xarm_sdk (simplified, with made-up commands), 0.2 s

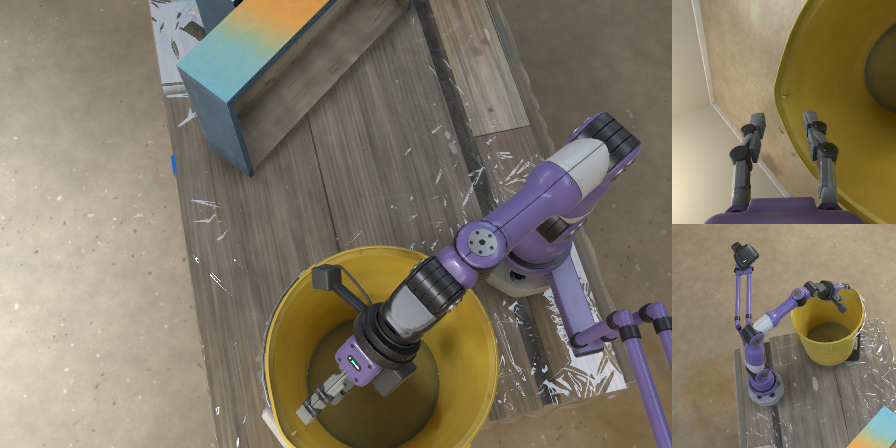R 373 193 324, 61 31 -73, -65 -33 -68, 39. Camera 367 263 1075, -7 -34 -94, -98 22 -1
arm.set_servo_cartesian([373.0, 193.5, 323.9, -137.0, 0.4, -63.1])
arm.set_gripper_position(401)

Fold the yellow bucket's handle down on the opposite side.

arm.set_servo_cartesian([354.6, 184.3, 350.9, -134.5, 0.2, -63.1])
arm.set_gripper_position(815)
